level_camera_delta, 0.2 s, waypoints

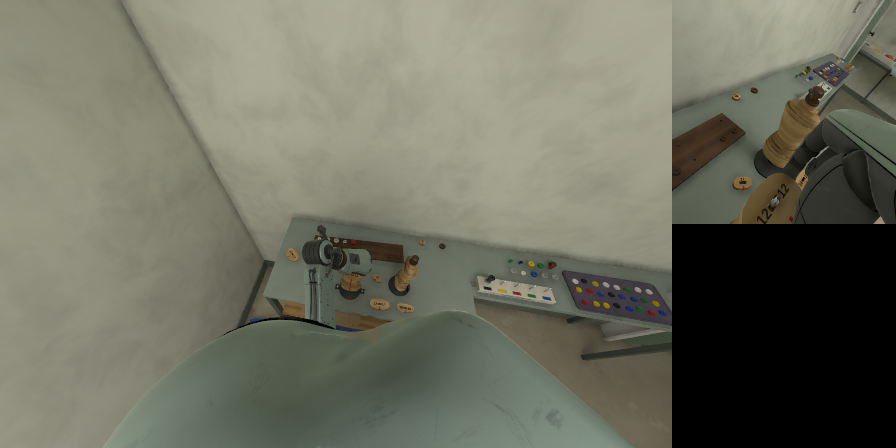R 69 765 369, -2 99 17, 100 0 8, 51, tips 21 6 149, 19 99 150, 8 54 77, -13 52 69. Base. Head -40 54. Camera 1020, 0 81 59, 100 0 0

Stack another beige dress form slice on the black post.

R500517499502499500485t500508500i501493500m500500500r500500500 B500500500
